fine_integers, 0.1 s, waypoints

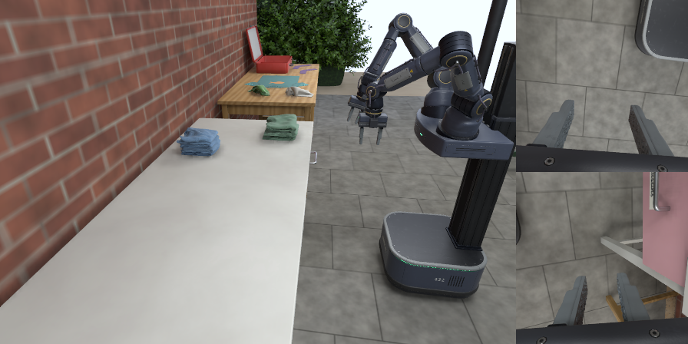R 480 -133 868, 29 1 -96, 96 2 29, 32. L 433 243 900, 0 -1 -100, -100 -3 0, 60. Base. Camera 639 1654 1457, 18 -87 -46, -98 -19 -3
47963,-13275,86835,20503,20874,3134,3246,43306,24324,89987,22476,-21883,49,6027,0,0,0

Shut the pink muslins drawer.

47538,-14302,87316,20622,21176,2786,3246,43309,24374,89974,22370,-21970,156,6027,-1,-43,-2
